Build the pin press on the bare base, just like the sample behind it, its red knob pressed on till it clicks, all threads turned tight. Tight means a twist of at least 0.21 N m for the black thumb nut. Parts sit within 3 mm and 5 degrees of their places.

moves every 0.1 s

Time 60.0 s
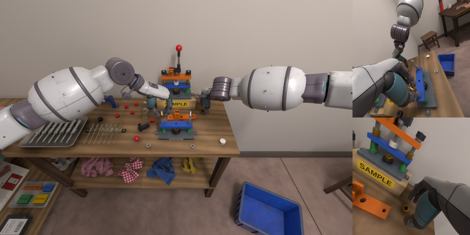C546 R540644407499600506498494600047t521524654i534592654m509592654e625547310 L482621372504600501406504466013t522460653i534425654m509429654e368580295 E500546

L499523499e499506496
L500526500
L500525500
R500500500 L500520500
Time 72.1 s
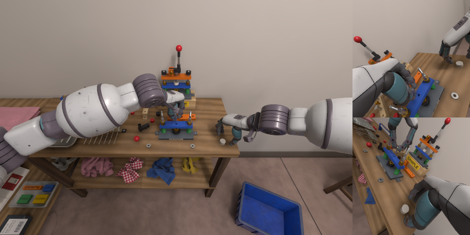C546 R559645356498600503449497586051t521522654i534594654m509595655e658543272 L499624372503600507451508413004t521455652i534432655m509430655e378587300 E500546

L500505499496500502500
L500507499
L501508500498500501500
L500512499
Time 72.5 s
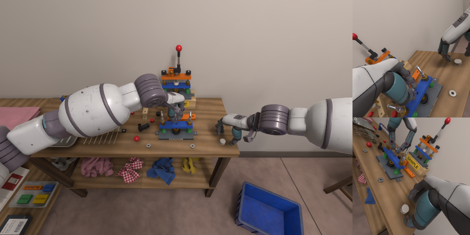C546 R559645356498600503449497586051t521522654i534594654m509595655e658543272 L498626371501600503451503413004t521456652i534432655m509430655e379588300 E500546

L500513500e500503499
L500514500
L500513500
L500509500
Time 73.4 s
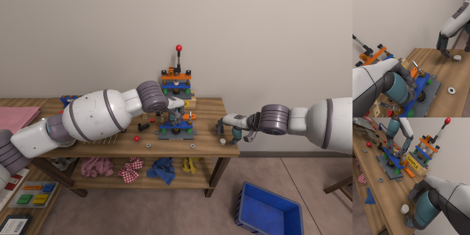C546 R558644356498600503449497586051t521522654i534594654m509595655e658543272 L498632371500600503450503413005t521456652i534432655m509430655e380589299 E500546

R498491500 Li500499500m500499500
R503496500
R504505500 L500501500t500500499i500498500m500498500
R502510500 Lt500501500i500498500m500498500
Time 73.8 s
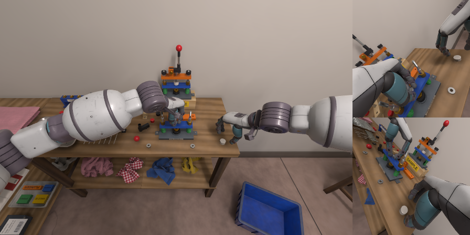C546 R558642356498600503449496586051t521522654i534594654m509595655e659542271 L498632371500600503450503413008t521458652i534431655m509428655e380590299 E500546

R500509500 Lt500505500i500494500m500494500
L500499500t500510500i500486500m500489499
L499492499500501500500t501515500i500481499m500485499
L497483498500502500500t501513501i499483499m500488500
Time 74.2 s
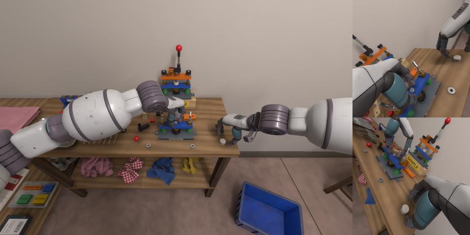C546 R558644356498600503449497586051t521522654i534594654m509595655e659543271 L498631371500600503450503413030t521467652i534418654m509417654e380589299 E500546

R501500500 L489472495500507500500t500511501i499489500m500491501
L480466491500512500500m500495501e475475493
L471460489500518499500t500502500i500499501m500497500e466467487
L468459486500522499500t500499500
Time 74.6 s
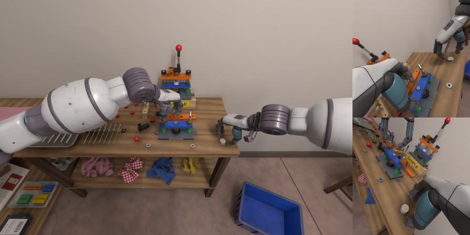C546 R559644356498600503449497586051t521522654i534594654m509595655e658543271 L492619368501600503437503422050t521478653i533407654m509408655e371580297 E500546

L468462490500523499500
L470471495500522499500
L471484506499521499500
L469495517499521500500
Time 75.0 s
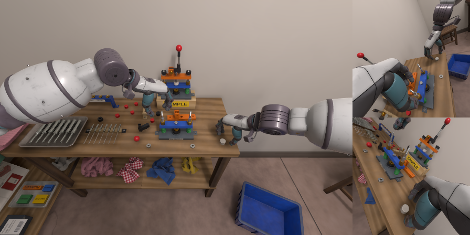C546 R559644356498600503449496586051t521522654i534594654m509595655e659543272 L480607366503600504417504445049t521476653i533408655m509408654e361571291 E500546

L466504528499523500500
L464509535500525499500
L463513539500525499500
L463513540500523500500
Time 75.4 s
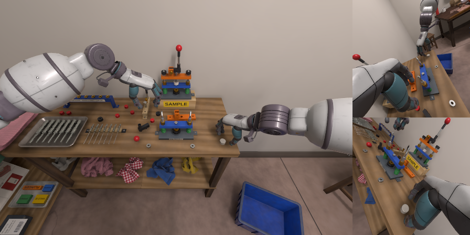C546 R559644356498600503449497586051t521522654i534594654m509595655e659543271 L465610378504600502403505475048t521476653i534408655m509408654e362572292 E500546

L469511534500517500500e516500516
L477509525500511501500
L487505514500506501500
hold
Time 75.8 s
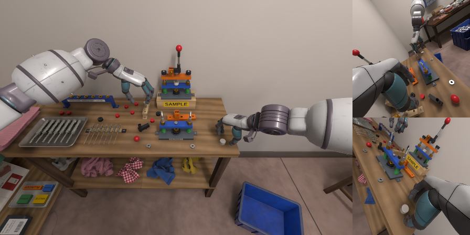C546 R559645356498600503449497586051t521522654i534594654m509595655e658543271 L455614389505600501400505493048t521476653i533408655m509408654e367573297 E500546

hold
hold
hold
R495509499500500501500t501507500i500497500m500496500
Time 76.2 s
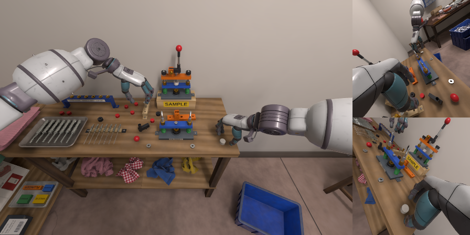C546 R559645356498600503449497586051t521522654i534594654m509595655e659543272 L455614389504600501400504493048t521476653i533408655m509408654e367572297 E500546

R491516498t501508500i500495500m500494500
R492520498t500507500m500494500
R497515500t500505500i500495500m500494500e496504507
R499509500t500504500i500495500m500494500e497501505
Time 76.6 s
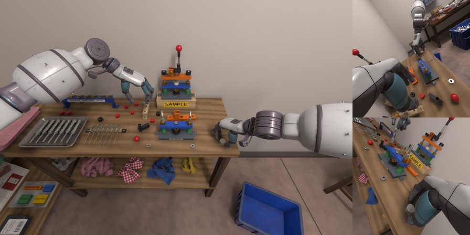C546 R556651355497600503449496586037t521531654i534588654m509587655e657546274 L455614389504600501400504493048t521476653i533408655m509408654e367572297 E500546

Rt500504500i500495500m500494500e499500502
R500503500500500500500t500505500i500495500m500494500
Rt501506499i500495500m500494499
Rt501506499i500495500m500494499
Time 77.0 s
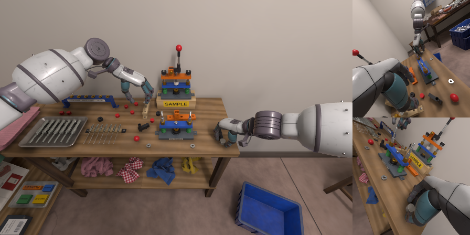C546 R556651355498600502449497586027t521533654i534581655m509580655e656545275 L455614389504600501400504493048t521476653i533408655m509408654e367572297 E500546

Rt500507499i500495500m500495500
Ri500495500m500499500
Rt500501500i500495500m500501500
Ri500495500
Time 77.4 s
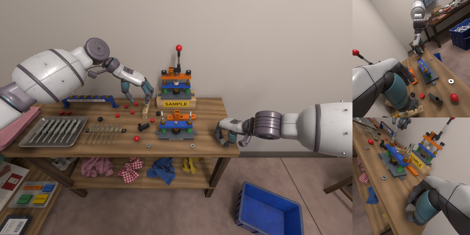C546 R556651355498600502449497586021t521535654i534575655m509578655e656545275 L455614389504600501400504493048t521476653i533408655m509408654e367572297 E500546

Rt501503500i499500500m500499500
R501503500t501509498i499498499m500496499
Rt501514497i499496498m499494498
Rt502517496i499494498m499493498
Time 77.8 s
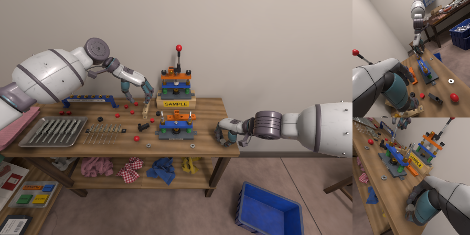C546 R556651355498600502449497586019t521535653i534574654m509576654e657545275 L455614389504600501400504493048t521476653i533408655m509408654e367572297 E500546

R500499500i499494498m499494497
R500492500i499493498m500493497
R495484500t501515496
R486479498
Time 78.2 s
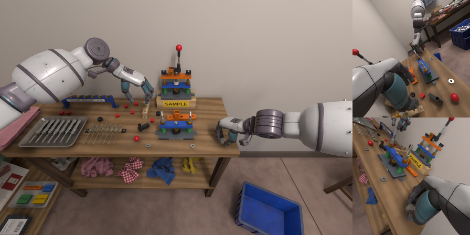C546 R555648355497600502449497586018t521537653i534574654m509576654e657544274 L455614389504600501400504493048t521476653i533408655m509408654e367572297 E500546

R471477495
R455474493
R444473491499498500500e480493532
R439473491499496500500e474491538
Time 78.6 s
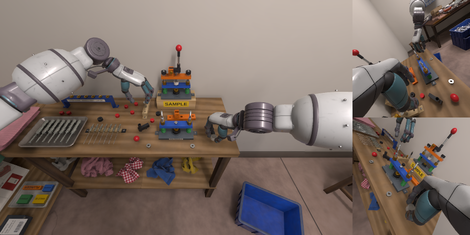C546 R539638353497600502448497585018t521537653i534574654m509576654e652543282 L455614389504600501400504493048t521476653i533408655m509408654e367572297 E500546

R440475493499494500500e470489540
R442478497499494501500e468491539
R447480510499493501500e464490539
R451484525499493501500e461487539
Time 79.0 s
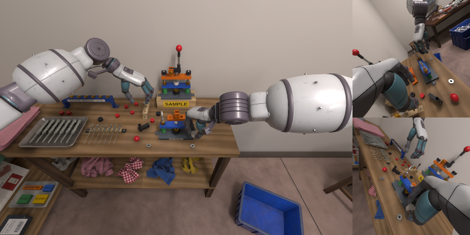C546 R516629352497600501441497581018t521537653i534574654m509576654e639539298 L455614389504600501400504493048t521476653i533408655m509408654e367572297 E500546

R457487538500494501500e459486537
R462491543500495501500
R472496537500496501500
R484502524
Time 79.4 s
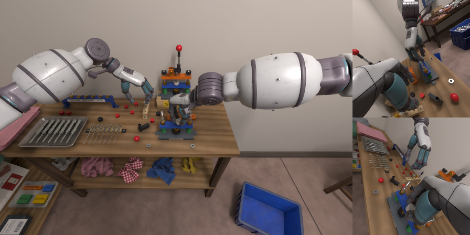C546 R501625367496600499435498576018t521537653i534574654m509576654e623534311 L455614389504600501400504493048t521476653i533408655m509408654e368572297 E500546

R494505511
R499504503
hold
hold
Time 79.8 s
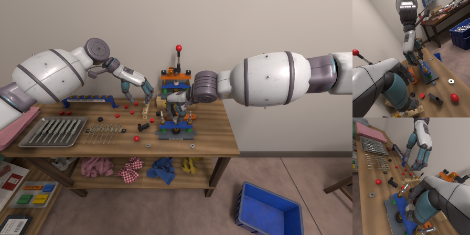C546 R499627370496600500435497576018t521537653i534574654m509576654e621535313 L455614389504600501400504493048t521476653i533408655m509408654e367572297 E500546

hold
R500503500500500499500
R500506500
R499508499500500499500
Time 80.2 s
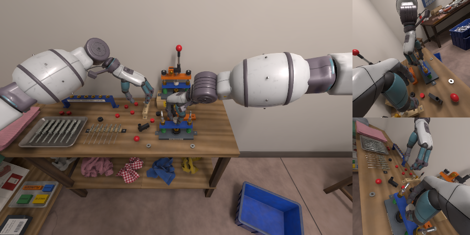C546 R499628370496600500435498576018t521537653i534574654m509576654e620536314 L455614389504600501400504493048t521476653i533408655m509408654e367572297 E500546

R500509499500500499500
R500509500
R499508500
R499504500
